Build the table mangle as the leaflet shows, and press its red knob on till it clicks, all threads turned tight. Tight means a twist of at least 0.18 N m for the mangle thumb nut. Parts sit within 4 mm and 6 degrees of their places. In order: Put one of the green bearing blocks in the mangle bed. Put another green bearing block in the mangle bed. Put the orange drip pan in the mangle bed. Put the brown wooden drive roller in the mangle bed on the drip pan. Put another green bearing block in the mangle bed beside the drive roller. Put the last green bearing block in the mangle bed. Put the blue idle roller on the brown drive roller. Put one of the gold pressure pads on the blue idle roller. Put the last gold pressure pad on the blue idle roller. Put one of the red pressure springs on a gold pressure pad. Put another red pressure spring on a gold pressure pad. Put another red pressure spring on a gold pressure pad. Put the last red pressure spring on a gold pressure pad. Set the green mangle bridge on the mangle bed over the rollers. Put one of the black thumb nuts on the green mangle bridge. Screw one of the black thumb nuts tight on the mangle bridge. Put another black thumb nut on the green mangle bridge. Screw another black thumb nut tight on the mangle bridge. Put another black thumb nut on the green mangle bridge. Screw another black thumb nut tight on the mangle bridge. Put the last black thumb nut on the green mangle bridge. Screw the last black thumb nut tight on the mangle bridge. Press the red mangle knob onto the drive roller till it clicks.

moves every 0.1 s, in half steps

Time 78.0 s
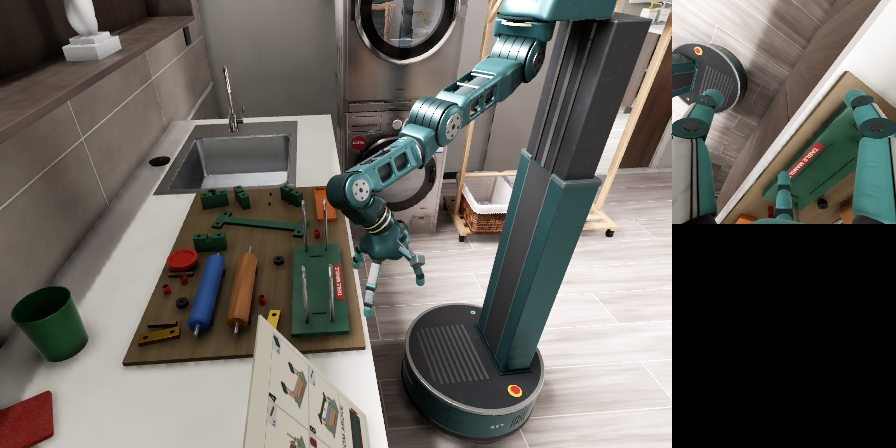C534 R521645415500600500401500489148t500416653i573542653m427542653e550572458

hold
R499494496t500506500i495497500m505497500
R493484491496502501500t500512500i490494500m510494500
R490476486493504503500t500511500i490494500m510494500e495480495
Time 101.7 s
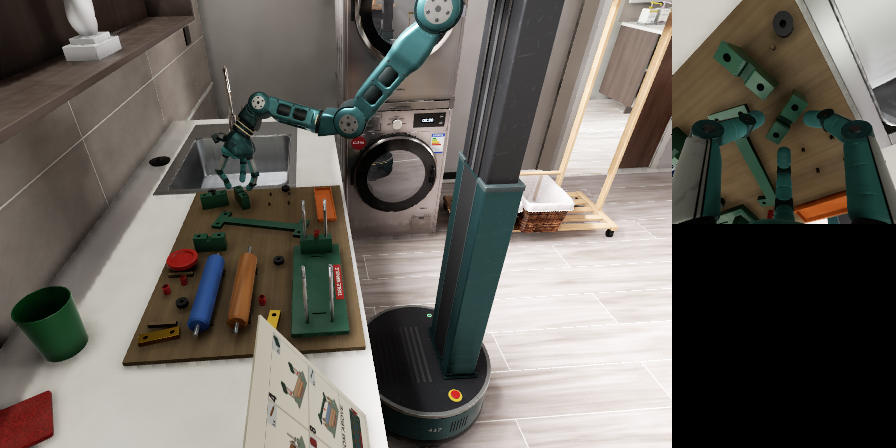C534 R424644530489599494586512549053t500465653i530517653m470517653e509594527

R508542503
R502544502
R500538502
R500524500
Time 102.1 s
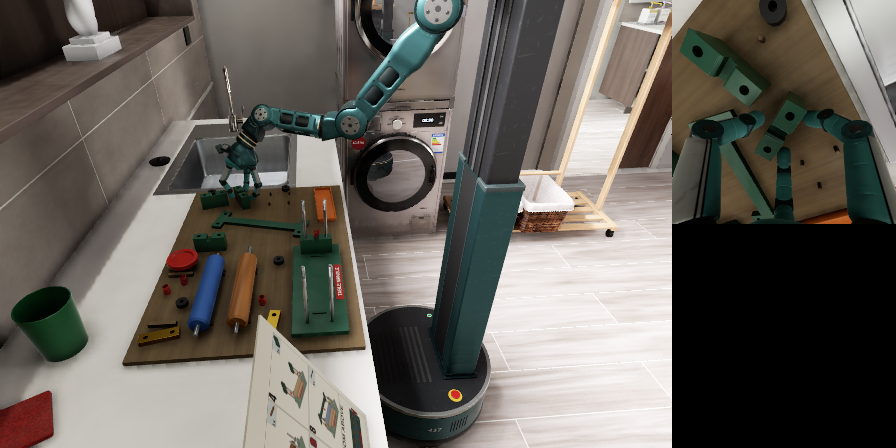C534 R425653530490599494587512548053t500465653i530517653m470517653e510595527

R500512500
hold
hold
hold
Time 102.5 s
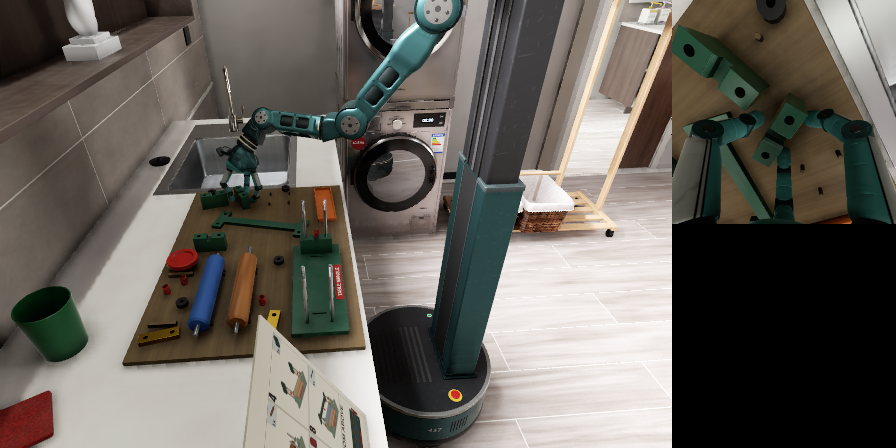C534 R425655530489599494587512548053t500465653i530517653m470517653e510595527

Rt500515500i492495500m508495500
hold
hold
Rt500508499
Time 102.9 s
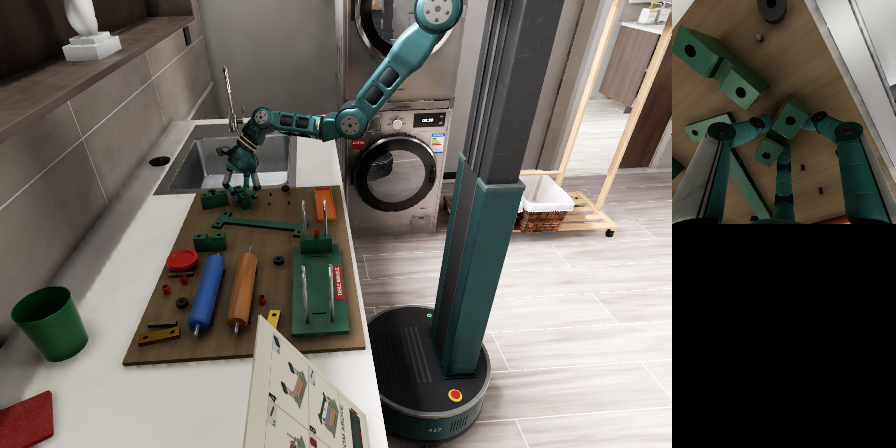C534 R425655530489599494587512548036t500476654i524514653m476514653e510595527

Rt500511497i496498499m504498499
Rt500514495i495497499m505497498
Rt500517493i493496498m507496497
Rt500518492i492495498m508495497
Rt500520490i491495497m509495496
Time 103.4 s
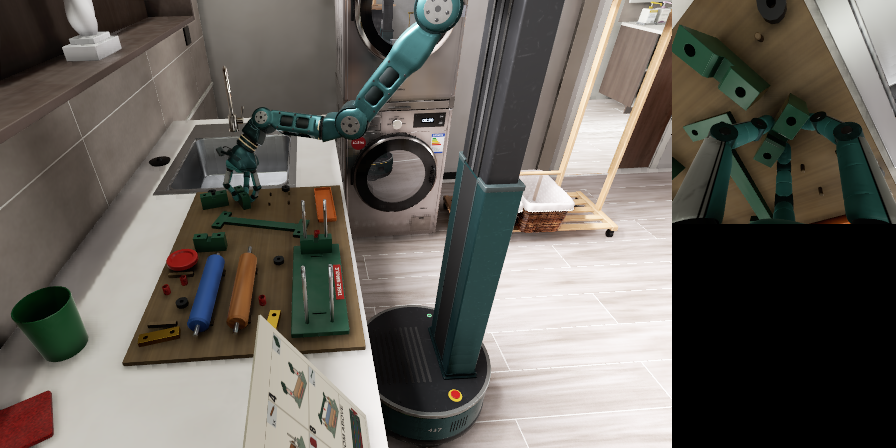C534 R425655530489599494587512548034t500478654i523513653m477514653e510595527

Rt500521488i490494496m510494495
hold
hold
hold
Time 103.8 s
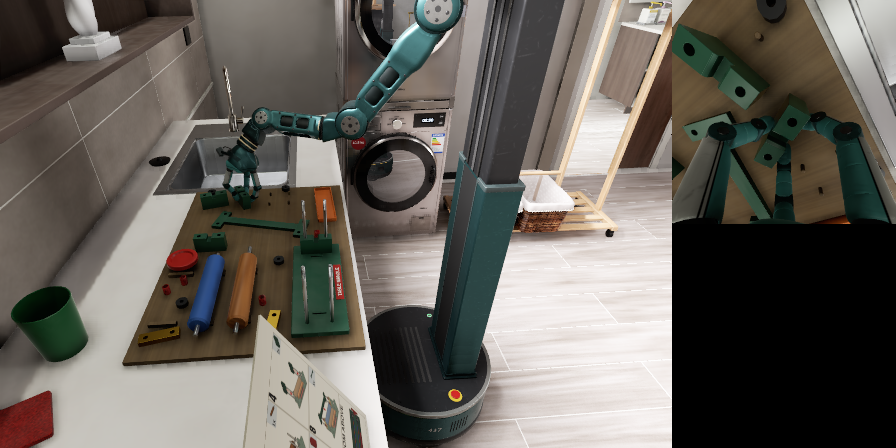C534 R425655530489599494587512548033t500478652i523513653m477513652e510595527

hold
hold
R498500502
hold
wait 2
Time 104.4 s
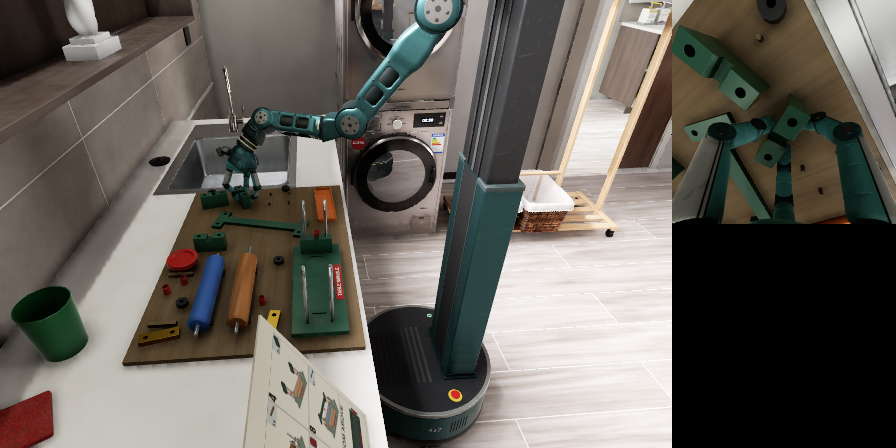C534 R425655530489599494587512548033t500479652i523513653m477513652e510595527

R500480502
R502460496
R512448473498494500500
R527446442498488500500
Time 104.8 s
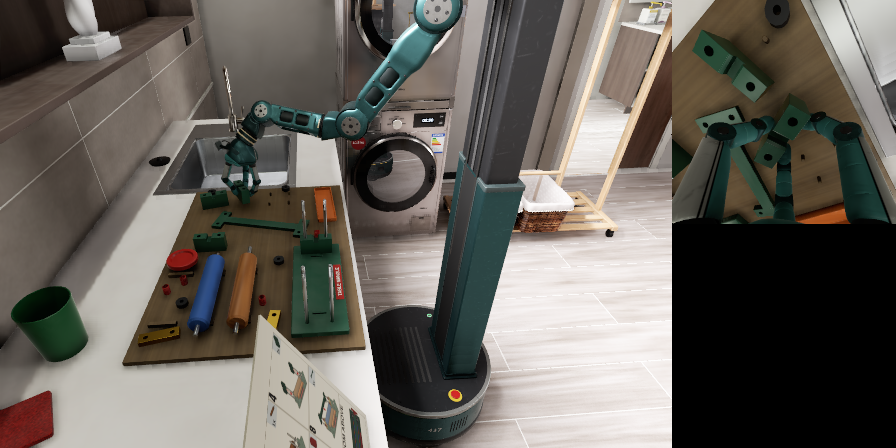C534 R426648528490599493586512550033t500479652i523513653m477513652e511596526

R530444410498482500500
R528444384498476500500
R525446374498472500500
R528450372500470500500
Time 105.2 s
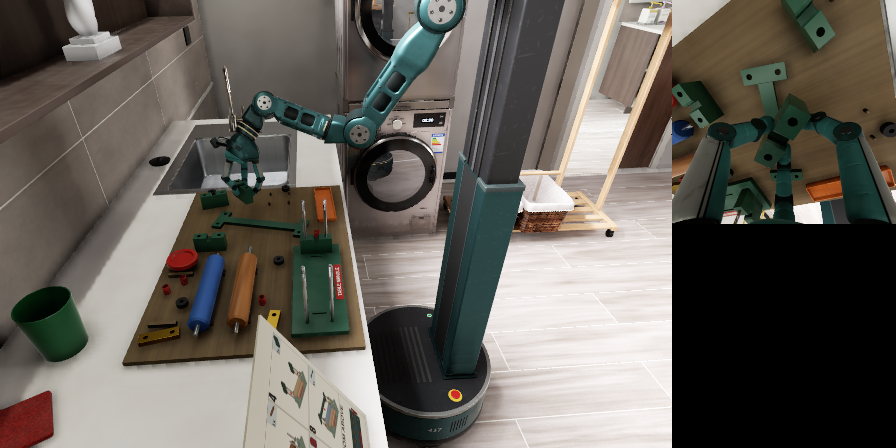C534 R432637506490599491577513563033t500479652i523513653m477513652e515598518

R530452370500470500500
R536452373498470500500
R544452373498468500500
R550454374498468500500
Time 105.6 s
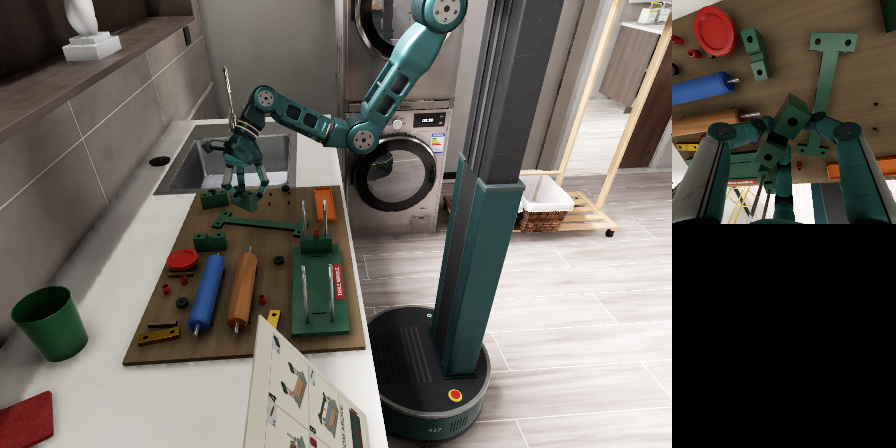C534 R439627479492599489560513579033t500479652i523513653m477513652e514598508

R553458376498470500500
R559460381498470500500
R565460383500468500500
R571460386500468500500
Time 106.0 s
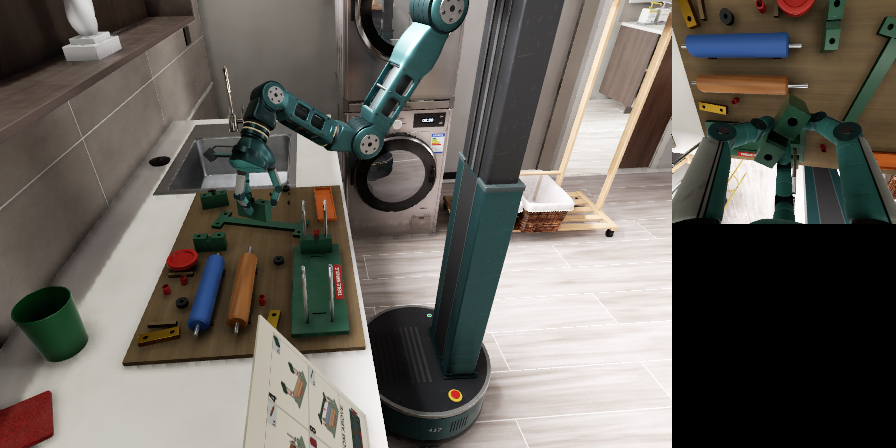C534 R452618453495599488541513590033t500479652i523513653m477513652e515596497

R578462389500468498500
R582464391500468498500
R586466393500468500500
R588468397498468500500
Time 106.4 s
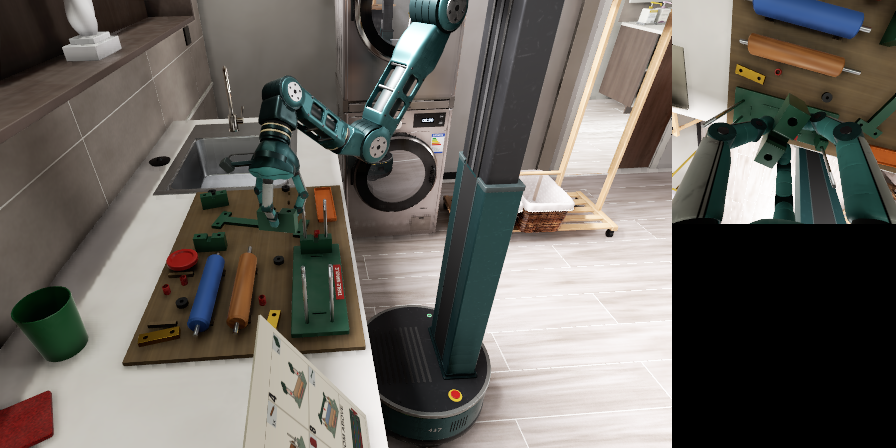C534 R470611429498599488518512598033t500479652i523513653m477513652e517594485

R587470401498470500500
R581478405500472500500
R562490415500478500500
R541500427500484500500
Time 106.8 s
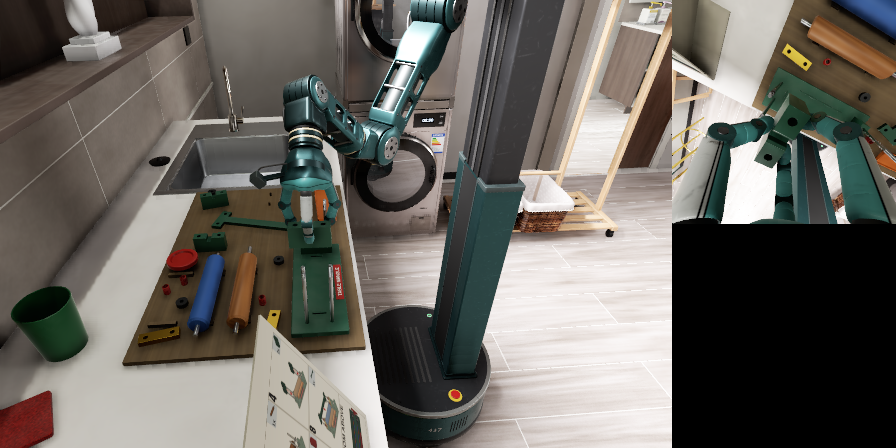C534 R486606409500599488498512599033t500479652i523513653m477513652e521590473

R516514455498490500500
R502524482498496500500
R496520498
hold
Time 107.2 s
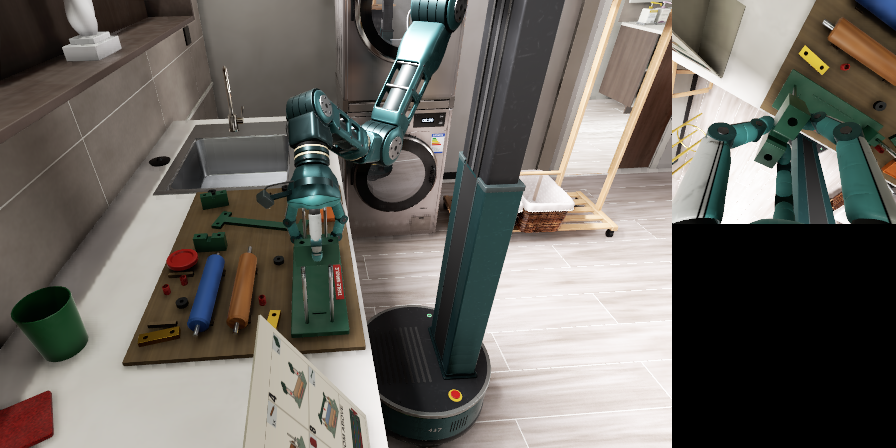C534 R488610402501599488494512599033t500479652i523513653m477513652e522589471

hold
hold
R500500500506500503500
R498500498512500503500
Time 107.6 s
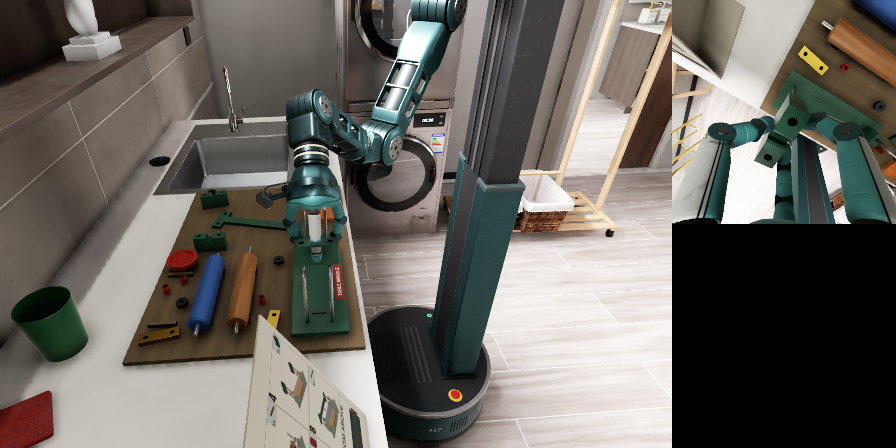C534 R488611402500599489494511599033t500479652i523513653m477513652e522588471

R498502498510500503500
R498506500
R500508502502500500500
R500510502
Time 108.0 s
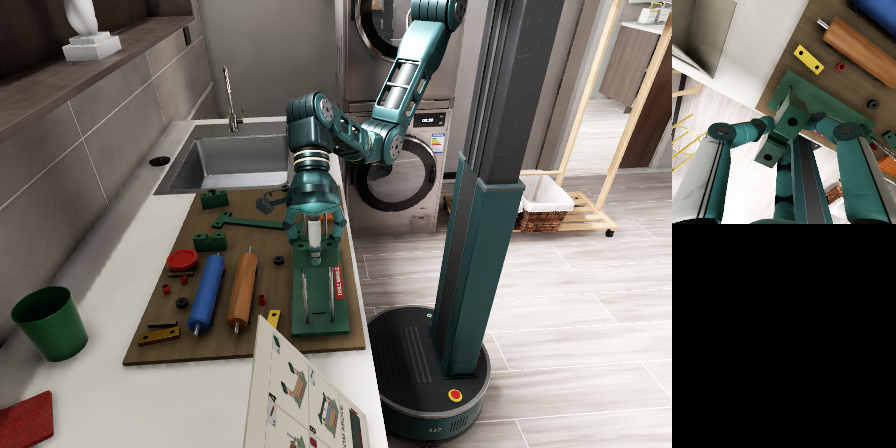C534 R488612402499600494494506600033t500479652i523513653m477513652e522587469

R500512500
R500518500
R500522500
R500526500
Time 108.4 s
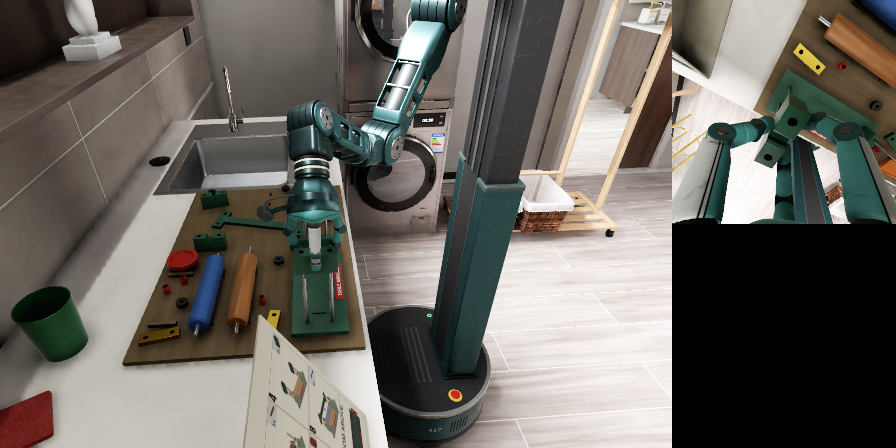C534 R488616402499600494494506600033t500479652i523513653m477513652e523588470

R500528500
R502524502
R500512502
hold
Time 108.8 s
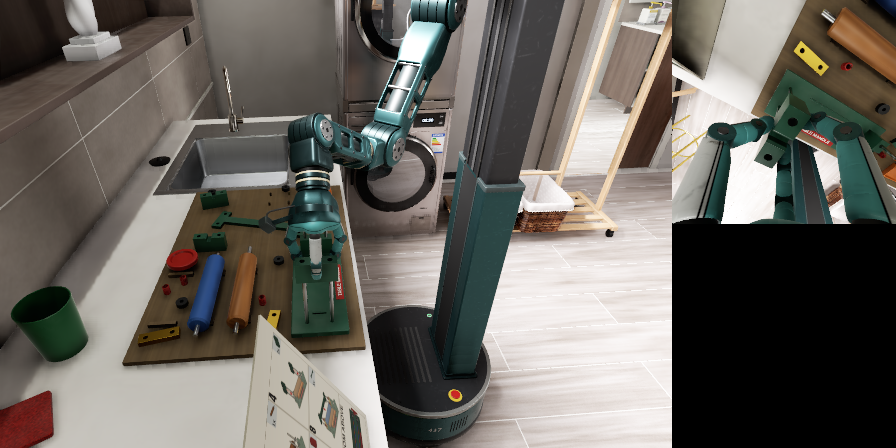C534 R488621402499600494494506600033t500479652i523513653m477513652e524590471

R500500500
hold
R500502500
R502518500
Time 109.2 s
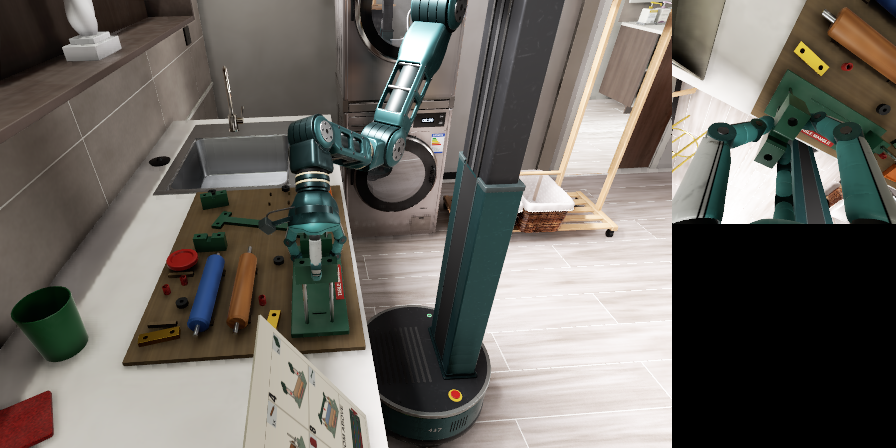C534 R488622402499600494494506600033t500479652i523513653m477513652e524590471

R502536500
R500548502496500500500
R500548502492500499500
R500534504482500498500
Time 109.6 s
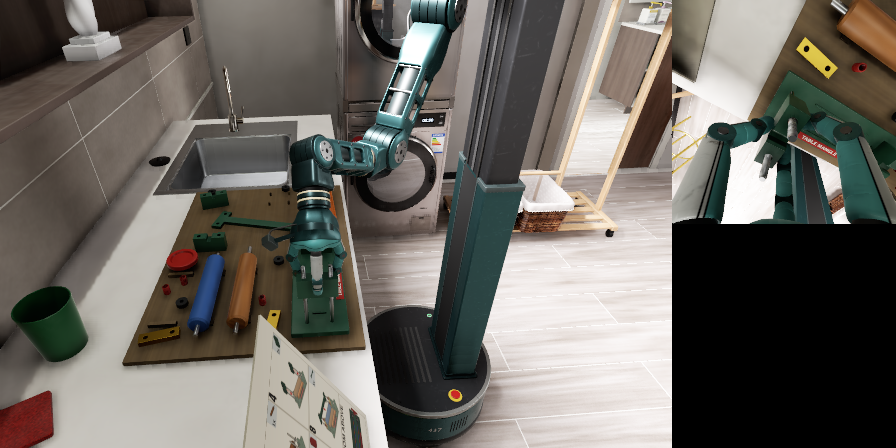C534 R488632402500600491494509599033t500479652i523513653m477513652e526593474

R499520506472500499500
R499514506466500499500t500503500i498499499m502499500
R502520504468500499500t500506500i498499499m503498501
R500536502478500498500t500510499i497499499m504498502
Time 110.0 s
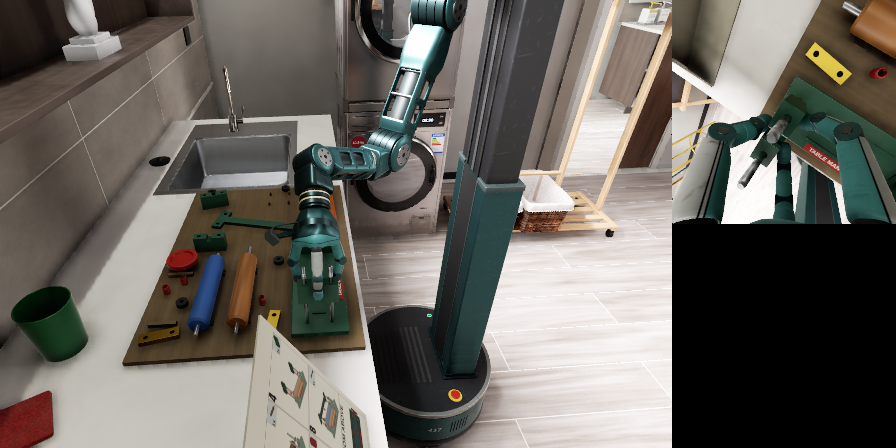C534 R488636403500595469494531595035t500475655i523513652m477513653e530599484

R498550498t500515496
R500560496t500519492i497498499m505497500
R500558496t500523488i496498499m506497498
R500550496
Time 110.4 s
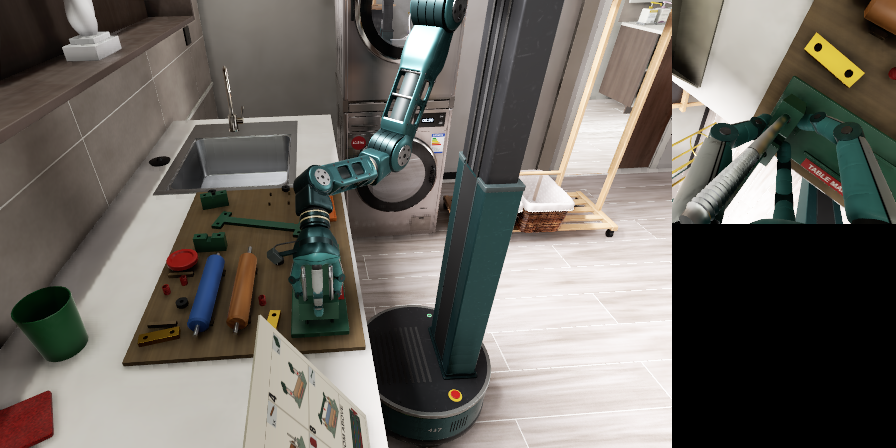C534 R488647403501595468494532594034t500476655i522513652m477513654e531600486

R500540496t500506496i499500500m501499497
R500524496t500510494m502499496
Rt500514491i498499500m503498496
Rt500518490m504498497
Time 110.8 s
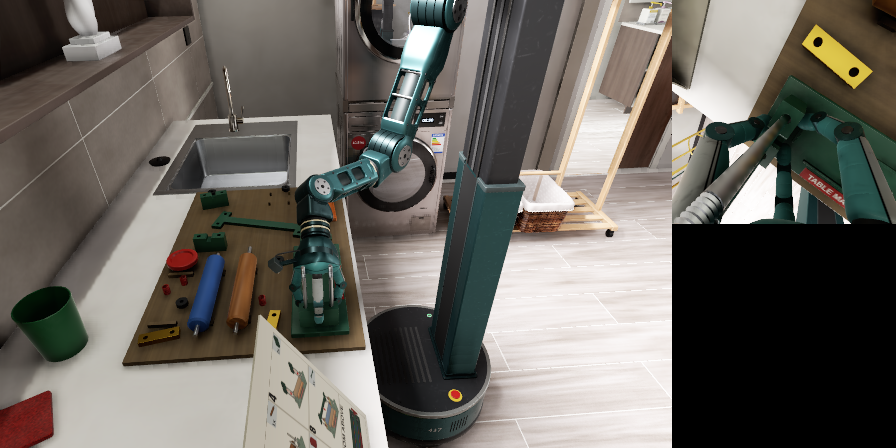C534 R488651403501595468494532594036t500475653i523513653m476514651e531601486

Rt500522489i496498500m506497499
R500500498t500518492m505497500
Rt500506498i499499500m502499500
Rt500499500i501500500m499500500
Rt500499500i501501500m498501500
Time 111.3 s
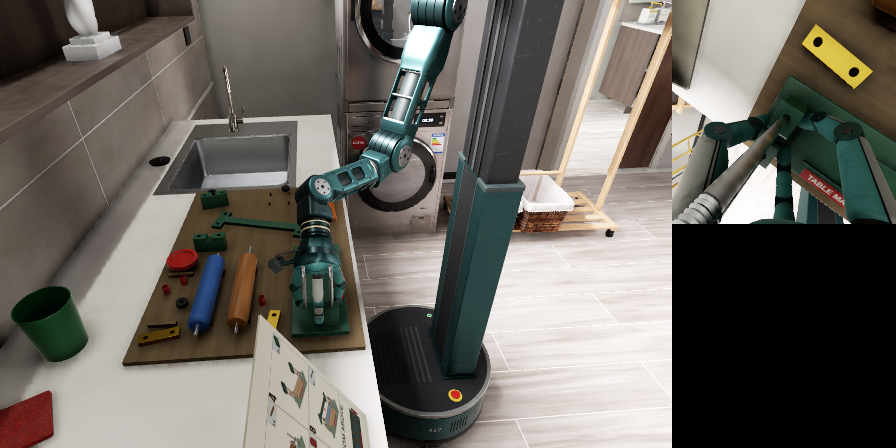C534 R488652403501595468494532594037t500474653i524514653m476514651e531600486

Rt500498500i502501500
Rt500498500i503502500m497502500
Rt500493500i505503500m494503500
Rt500488499i511506499m487507500
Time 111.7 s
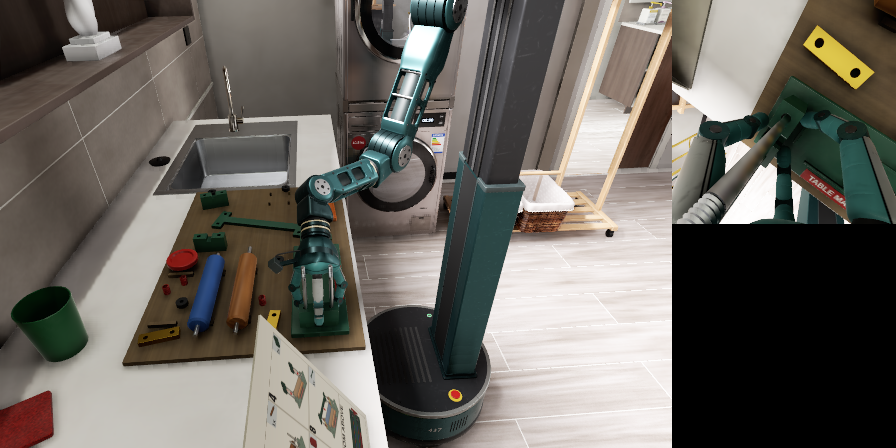C534 R488651402501594467494533594048t500468653i528516653m471517652e531601486

Rt500485499i514508499m485509501
Rt500484500i514508500m484509501
Rt500484500i513508500m485509501
Rm491505500
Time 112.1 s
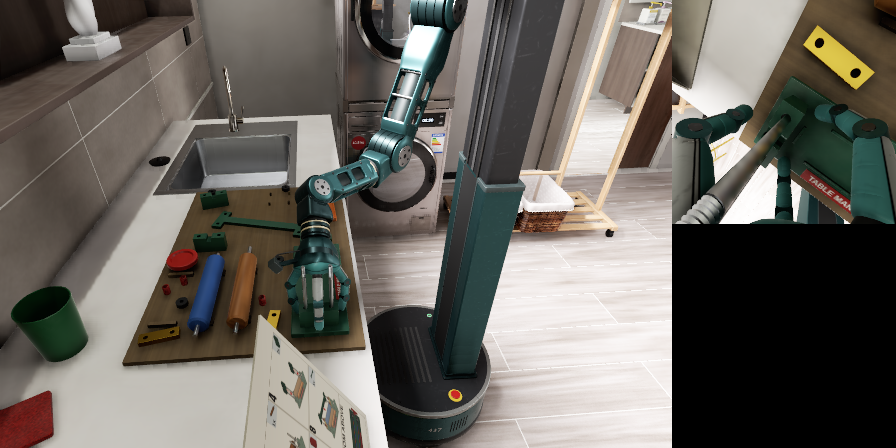C534 R488651402501594467494533594089t500448653i545526653m452528653e531601486

Rm497502500
Rm501499500
R500496500
R500478500
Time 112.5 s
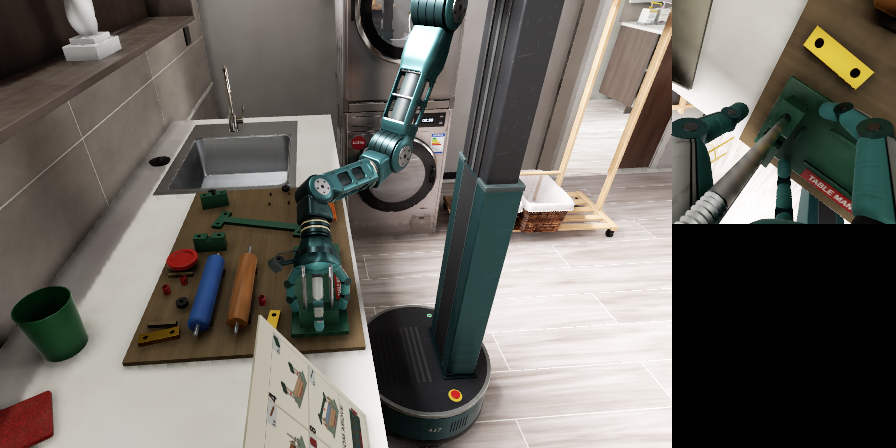C534 R488651402501594467494533594094t500445652i547527653m452528653e531601486

R500456502
R496432502
R486416503498500502500
R465402509496502502500
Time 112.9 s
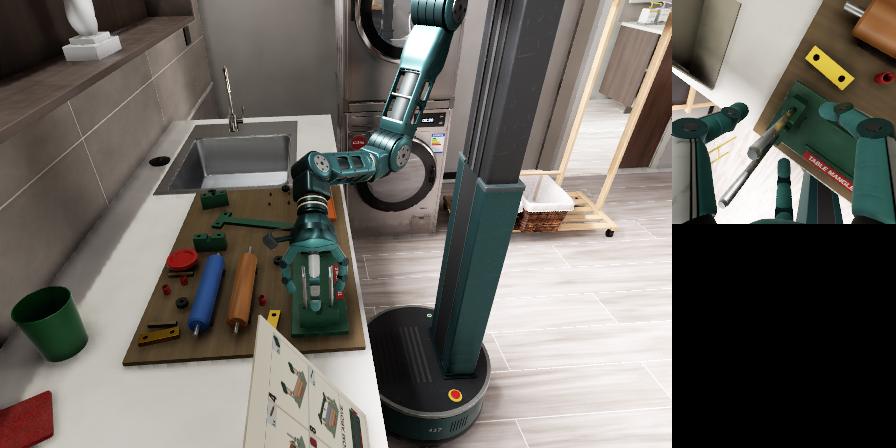C534 R486636403500594466494534594093t500445652i547527653m452528653e530600486

R448394521496504504500
R436396540496506504500
R432406560497508506500
R434424582501508506500
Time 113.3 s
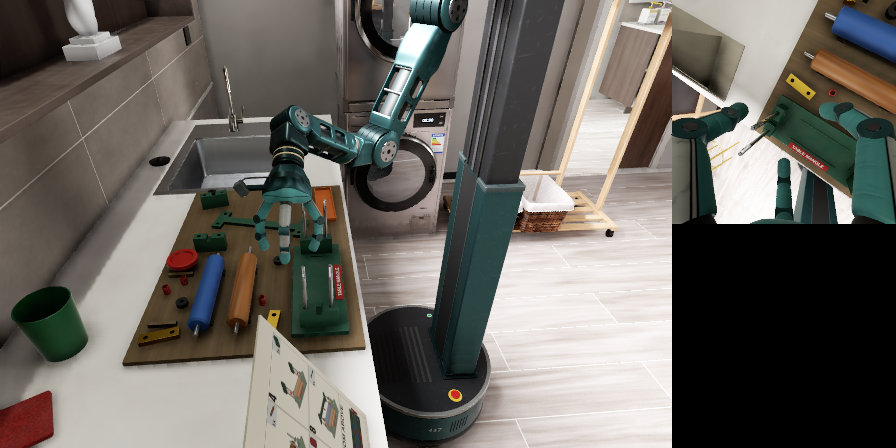C534 R472614413495593463497536593093t500445652i548527653m452528653e522597486

R439442597505510507500
R446464612510512505500
R453482620512514505500
R463500625512516503500
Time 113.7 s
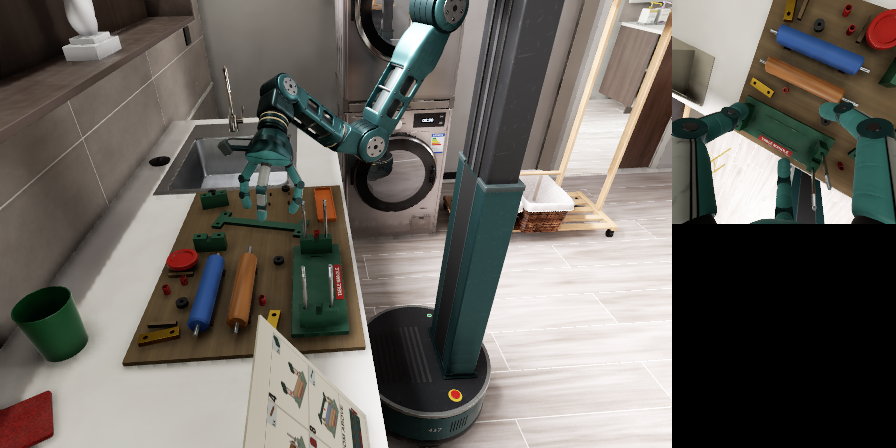C534 R461608437488595470505531595094t500445652i548527653m452528653e517596494

R471514626514516501500
R481526627514514499500
R489534625514514497500
R499542624514514497500
